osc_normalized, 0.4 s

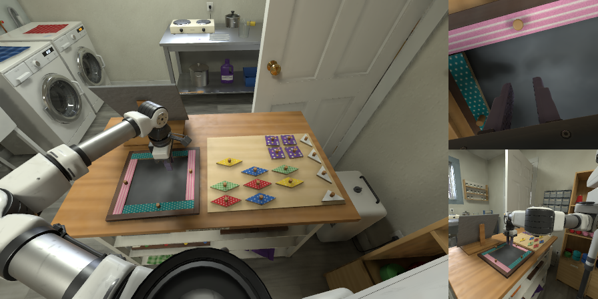R 714 51 882, 0 0 -100, -98 21 0, 26. Base. Camera 246 -22 1429, 65 -19 -74, -28 -96 0

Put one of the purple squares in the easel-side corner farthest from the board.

[0.039, -0.611, -0.001, 0.003, 0.000, -0.007, 0.52, 0.000, 0.000, 0.000]
